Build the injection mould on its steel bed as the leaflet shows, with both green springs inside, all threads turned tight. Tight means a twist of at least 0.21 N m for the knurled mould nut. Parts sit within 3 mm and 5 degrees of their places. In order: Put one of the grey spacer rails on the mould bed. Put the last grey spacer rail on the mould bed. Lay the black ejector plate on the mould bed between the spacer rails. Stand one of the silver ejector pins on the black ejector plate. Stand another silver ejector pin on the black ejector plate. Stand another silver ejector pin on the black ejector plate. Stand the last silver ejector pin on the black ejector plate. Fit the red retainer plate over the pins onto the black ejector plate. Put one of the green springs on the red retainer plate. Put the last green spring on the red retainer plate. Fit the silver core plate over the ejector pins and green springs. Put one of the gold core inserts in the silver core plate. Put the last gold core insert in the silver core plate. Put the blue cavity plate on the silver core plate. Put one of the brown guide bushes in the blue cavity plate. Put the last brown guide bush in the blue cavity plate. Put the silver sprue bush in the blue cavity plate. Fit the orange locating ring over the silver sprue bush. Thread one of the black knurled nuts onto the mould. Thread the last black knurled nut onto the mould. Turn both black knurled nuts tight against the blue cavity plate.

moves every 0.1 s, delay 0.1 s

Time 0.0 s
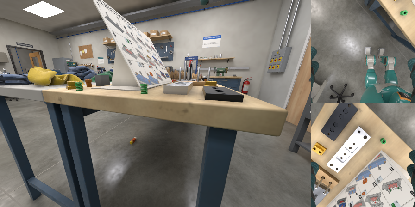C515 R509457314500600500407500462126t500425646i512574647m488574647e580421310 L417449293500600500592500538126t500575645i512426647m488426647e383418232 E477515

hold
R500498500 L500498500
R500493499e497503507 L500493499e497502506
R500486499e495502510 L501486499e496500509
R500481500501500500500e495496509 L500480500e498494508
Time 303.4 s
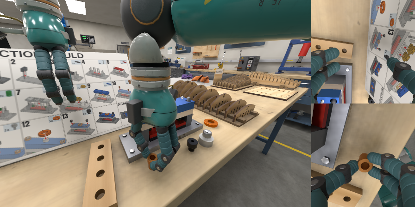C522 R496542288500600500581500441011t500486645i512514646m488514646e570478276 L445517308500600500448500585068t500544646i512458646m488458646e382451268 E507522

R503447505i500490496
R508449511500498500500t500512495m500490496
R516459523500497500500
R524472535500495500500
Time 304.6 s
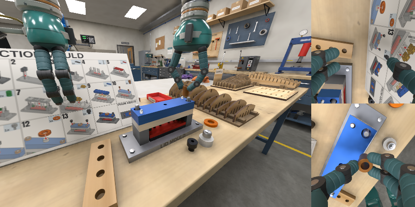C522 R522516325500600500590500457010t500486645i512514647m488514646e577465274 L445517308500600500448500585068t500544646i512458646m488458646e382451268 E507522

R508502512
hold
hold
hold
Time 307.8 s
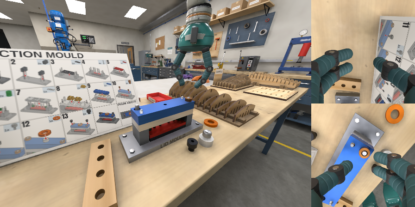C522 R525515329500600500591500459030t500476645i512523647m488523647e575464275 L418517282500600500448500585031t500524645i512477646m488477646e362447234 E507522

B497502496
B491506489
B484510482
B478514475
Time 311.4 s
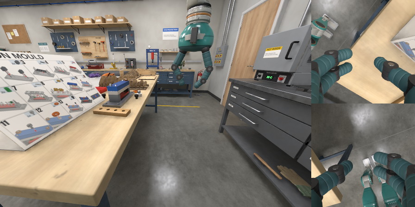C522 R525515329500600500591500459030t500476645i512523647m488523647e575464275 L418517282500600500448500585031t500525645i512477646m488477646e362447234 E507522

B509531536
B509534540
R499500500 B509536542
B510537543
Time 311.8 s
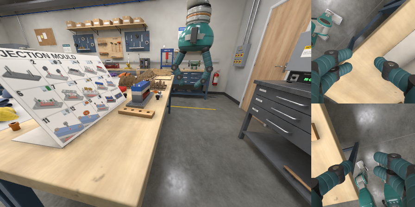C522 R525515329500600500591500459030t500476645i512523647m488523647e575464275 L418517282500600500448500585031t500525645i512477646m488477646e362447234 E507522

B511538544
B511538544
B510537543
B509536542
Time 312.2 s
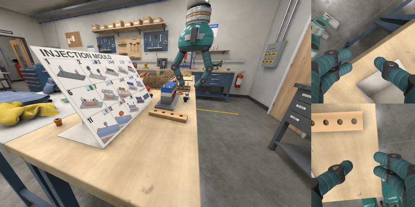C522 R525515329500600500591500459030t500476645i512523647m488523647e575464275 L418517282500600500448500585031t500525645i512477646m488477646e362447233 E507522

B509534540
B509533538
B508529534
B507525529
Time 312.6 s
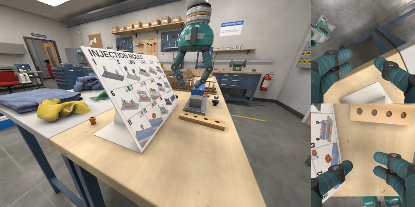C522 R525515329500600500591500459030t500476645i512523647m488523647e576464274 L418517282500600500448500585031t500525645i512477646m488477646e362447233 E507522

B507522525
B506518521
B504513516
B502508510
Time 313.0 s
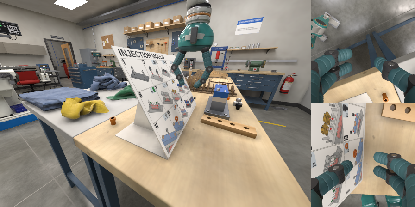C522 R525515329500600500591500459030t500476645i512523647m488523647e576464274 L418517282500600500448500585031t500525645i512477646m488477646e363447233 E507522

hold
hold
hold
hold
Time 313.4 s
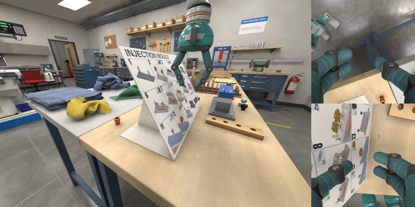C522 R525515329500600500591500459030t500476645i512523647m488523647e575465275 L418517282500600500448500585031t500525645i512477646m488477646e362447234 E507522

hold
hold
hold
hold
L507502509500499500500
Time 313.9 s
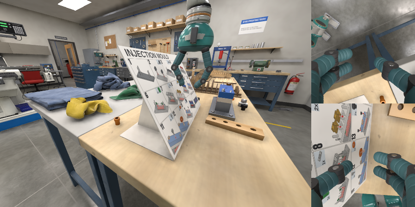C522 R525515329500600500591500459030t500476645i512523647m488523647e575465275 L418517282500600500448500585031t500525645i512477646m488477646e362447234 E507522

L514505519500498500500
L521507528500497500500
L526508534500496500500
L528509537500495500500
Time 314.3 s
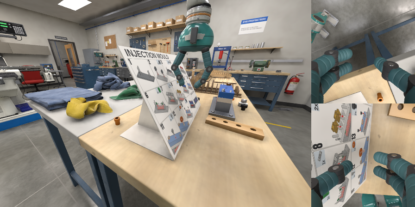C522 R525515329500600500591500459030t500476645i512523647m488523647e575464275 L425519291500600500445500584031t500525645i512477646m488477646e367451249 E507522

L529510539500495500500
L529509539501496500500
L530509539501496500500e529508537
L530510538501496500500e532507534
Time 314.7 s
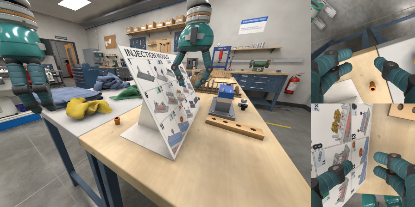C522 R525515329500600500591500459030t500476645i512523647m488523647e575464275 L438523308500600500440500580031t500525645i512477646m488477646e379455267 E507522

L529511538501496500500e533509532
L528513537501496500500
L528517536501497500500
L528518534
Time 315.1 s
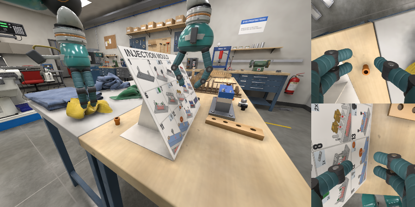C522 R525515329500600500591500459030t500476645i512523647m488523647e575465275 L450529324500600499435500576031t500525645i512477646m488477646e394460280 E507522

L525520529
L519518522
L513513516
L507506508
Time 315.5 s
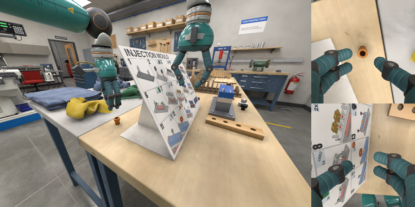C522 R525515329500600500591500459030t500476645i512523647m488523647e575464275 L460536336500600500434500575031t500525645i512477646m488477646e406466287 E507522

hold
L500500500500499500500
hold
L500500500500500500500
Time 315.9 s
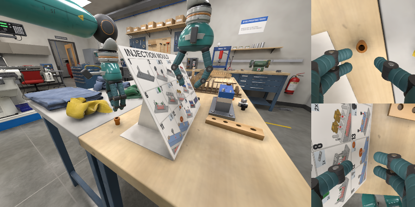C522 R525515329500600500591500459030t500476645i512523647m488523647e575464275 L461537337500600500434500575031t500525645i512477646m488477646e407466287 E507522

L500502499
L499509499
L498517498
L498521498
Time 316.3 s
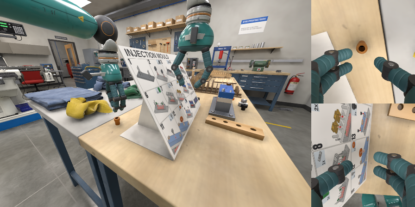C522 R525515329500600500591500459030t500476645i512523647m488523647e575464275 L461540337500600500434500575031t500525645i512477646m488477646e407468287 E507522

L499521499
L500518500
L500514500
L499507500
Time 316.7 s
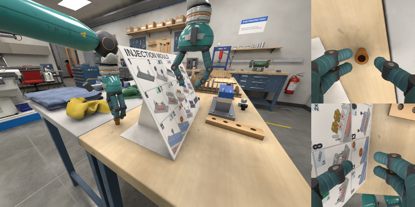C522 R525515329500600500591500459030t500476645i512523647m488523647e575464275 L461548336500600500434500575031t500525645i512477646m488477646e407472287 E507522

L499503500
hold
hold
Lt500496500i500503500m500504500
Li500504500
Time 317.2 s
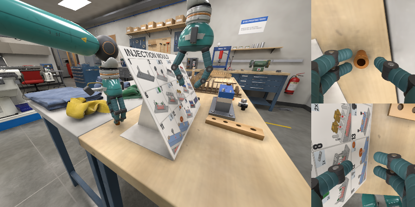C522 R525515329500600500591500459030t500476645i512523647m488523647e575464275 L461550336500600500434500575030t500524645i512477646m488477646e407473287 E507522

Lt500496500i500504500m500505500
Lt500496500i500504500m500505500
Lt500496500i500504500m500504500
Lt500496500i500504500m500505500
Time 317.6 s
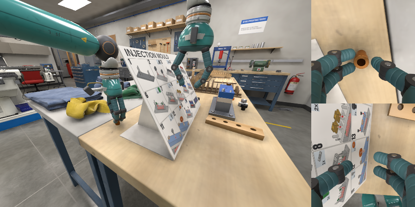C522 R525515329500600500591500459030t500476645i512523647m488523647e575464275 L461550336500600500434500575020t500519645i512482646m488483646e407473287 E507522

Lt500496500i500504500m500505500
Lt500496500i500504500m500505500
Lt500501500i500504500m500499500
Lt500497499i500501499m500502499
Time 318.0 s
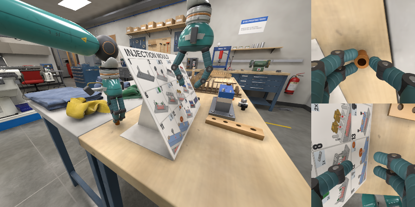C522 R525515329500600500591500459030t500476645i512523647m488523647e575464275 L461549336500600500434500575015t500517646i512485647m488485647e407473287 E507522

Lt500492497i500505498m500507497
Lt500488496i500506498m500509497
R501500498 L500498500i500506498
R504500487 L500486499i500506498m500509497
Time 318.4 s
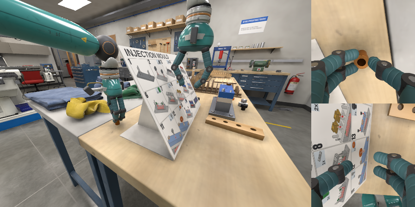C522 R525515329500600500591500459030t500476645i512523647m488523647e576464275 L461549336500600500434500575012t500515645i512486646m488486646e407472287 E507522

R507500475 L499473497i500507498
R511500462 L492464488
R514501452 L484463478
R515501448 L478465470t500490496i500507497m500510496
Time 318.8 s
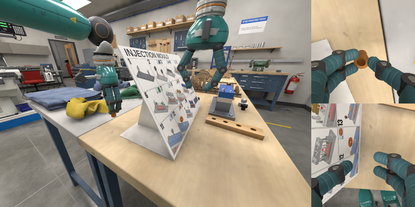C522 R529515314500600501591500459030t500476645i512523647m488523647e589465270 L457536331500600500434500575012t500515645i512486646m488486646e400465284 E507522

R515502447 L475466464499501500500t500489495i500508497m500511496
R515501448 L476469459499505500500t500487494i500509496m500512495e465477472
R514501451 L480472457499509500500i500509496m500513495e468479471
R511501460 L486477455499514500500e473483473
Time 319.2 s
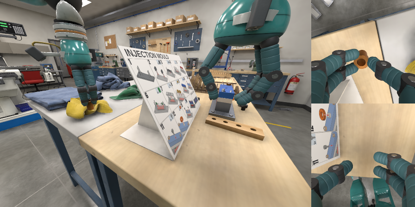C522 R536516292500600501591501459030t500476645i512523647m488523647e603465260 L447522315500600501439499580011t500514645i512487646m488486646e385455272 E507522

R508502472 L490482455499518500500
R504500487 L494484458499519500500
R501500496 L495487461499518500500
L497490469499515500500
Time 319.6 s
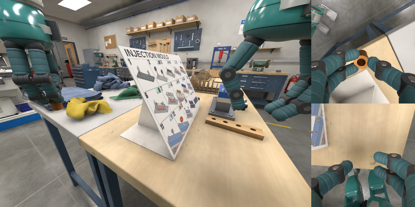C522 R538516284500600501591500459030t500476645i512523647m488523647e607465257 L443515296500600501463499593011t500514645i512487646m488486646e377451262 E507522

R500500500 L498493479499510500500
L499496489499505500500t500489495i500508497m500511496
L500499497499502500500t500492497i500506498m500509497
L500500500
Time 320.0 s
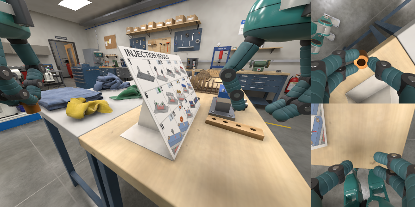C522 R538516284500600500591500459030t500476645i512523647m488523647e607465257 L443513290500600500472500596011t500514645i512487646m488486646e375450259 E507522

hold
hold
B499498500
B497494500
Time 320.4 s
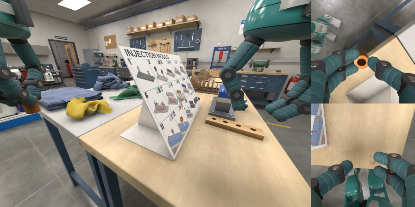C522 R538516284500600500591500459030t500476645i512523647m488523647e607464257 L443513290500600500472500596011t500515645i512487646m488486646e375450259 E507522

B495489500
B493484500
B492480501
B490476501
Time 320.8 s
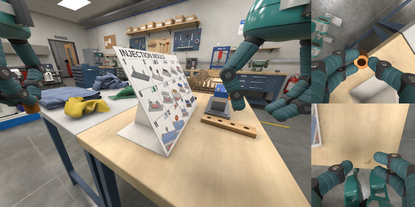C522 R538516284500600500591500459030t500476645i512523647m488523647e607465257 L443513290500600500472500596011t500515645i512487646m488486646e375450259 E507522

B488473501
B487470501
B486468501
B485465500
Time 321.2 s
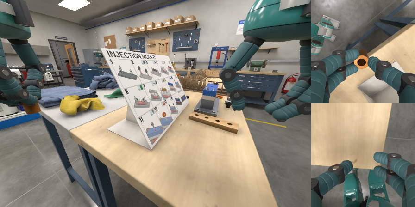C522 R538516284500600500591500459030t500476645i512523647m488523647e607465257 L443513290500600500472500596011t500515645i512487646m488486646e375450259 E507522

B485464500
B484463501
B484463501
B484462501
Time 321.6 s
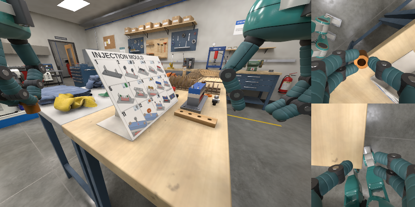C522 R538516284500600500591500459030t500476645i512523647m488523647e607465257 L443513290500600500472500596011t500515645i512487646m488486646e375450259 E507522

B484463501
B484464501
B485466501
B486468501
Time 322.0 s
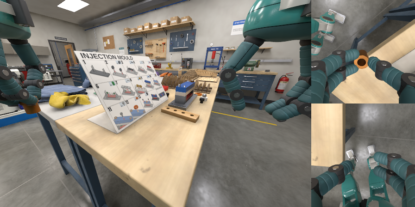C522 R538516284500600500591500459030t500476645i512523647m488523647e607465258 L443513290500600500472500596011t500515645i512487646m488486646e375450260 E507522

L500500500 B488471501
B489474501
B490477501
B492481500
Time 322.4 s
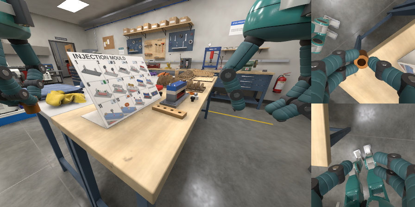C522 R538516284500600500591500459030t500476645i512523647m488523647e607465257 L443513290500600500472500596011t500515645i512487646m488486646e374450259 E507522

B494485500
B496490500
B498495500
hold
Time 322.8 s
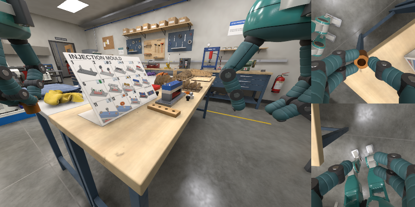C522 R538516284500600500591500459030t500476645i512523647m488523647e607465258 L443513290500600500472500596011t500515645i512487646m488486646e374450260 E507522

B501498502
B503496504
B505493505
B506490507
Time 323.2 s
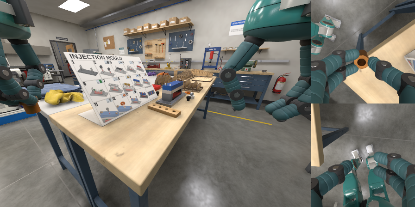C522 R538516284500600500591500459030t500476645i512523647m488523647e607465258 L443513290500600500472500596011t500515645i512487646m488486646e375450260 E507522

B508488509
B510486511
B512484512
B513482514
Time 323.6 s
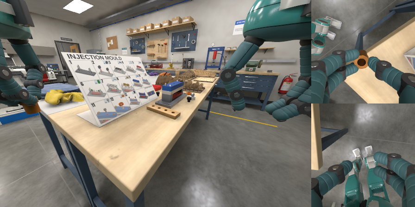C522 R538516284500600500591500459030t500476645i512523647m488523647e607465258 L443513290500600500472500596011t500515645i512487646m488486646e375450260 E507522

B515480516
B516478517
B518476519
B519474520
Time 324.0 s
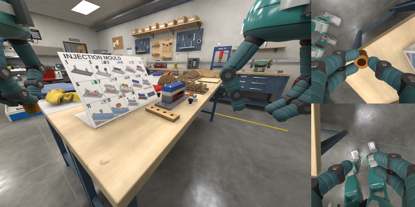C522 R538516284500600500591500459030t500476645i512523647m488523647e607465258 L443513290500600500472500596011t500515645i512487646m488486646e375450260 E507522

B520473522
B522471523
B523469525
B524468525
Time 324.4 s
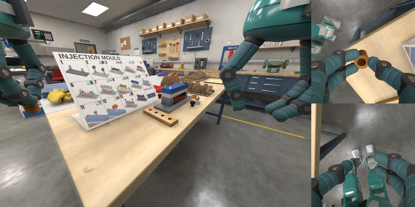C522 R538516284500600500591500459030t500476645i512523647m488523647e607465257 L443513290500600500472500596011t500515645i512487646m488486646e375450259 E507522

B525466527
B526465527
B527464528
B528464529
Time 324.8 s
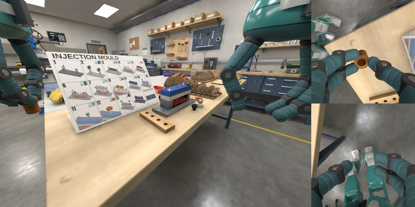C522 R538516284500600500591500459030t500476645i512523647m488523647e607465258 L443513290500600500472500596011t500515645i512487646m488486646e375450260 E507522

B528463530
B529461531
B529461531
B530461531
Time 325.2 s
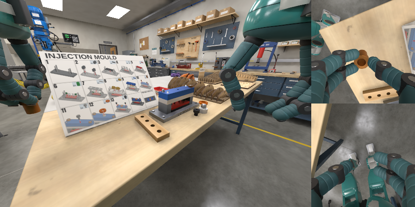C522 R538516284500600500591500459030t500476645i512523647m488523647e607465258 L443513290500600500472500596011t500515645i512487646m488486646e375450260 E507522

B530461531
B530460532
B530460532
B530461531
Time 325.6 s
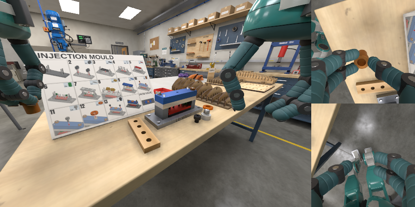C522 R538516284500600500591500459030t500476645i512523647m488523647e607465257 L443513290500600500472500596011t500515645i512487646m488486646e375450259 E507522

B530461531
B529461531
B529462530
B529462530
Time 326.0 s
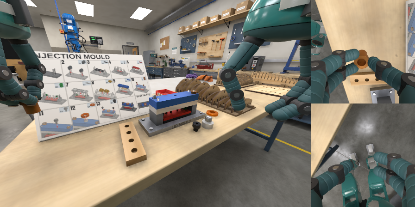C522 R538516284500600500591500459030t500476645i512523647m488523647e607465258 L443513290500600500472500596011t500515645i512487646m488486646e375450260 E507522

B528463529
B527464529
B526465528
B525466527
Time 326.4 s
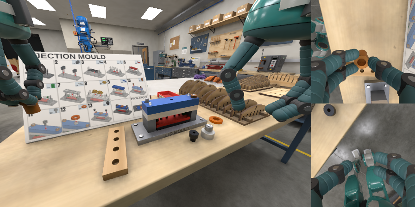C522 R538516284500600500591500459030t500476645i512523647m488523647e607464257 L443513290500600500472500596011t500515645i512487646m488486646e374450259 E507522

B525467526
B524468525
B522470523
B521472522
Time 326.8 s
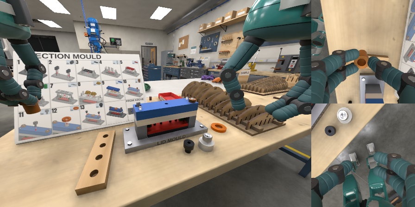C522 R538516284500600500591500459030t500476645i512523647m488523647e607464257 L443513290500600500472500596011t500515645i512487646m488486646e374450259 E507522

B519474521
B518476520
B517477518
Lt500491496i500505498 B515479516
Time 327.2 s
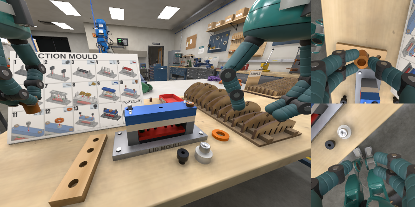C522 R538516284500600500591500459030t500476645i512523647m488523647e607465257 L443513290500600500472500596011t500515645i512487646m488486646e375450259 E507522

B514481515
B512484513
B510486511
B509488509
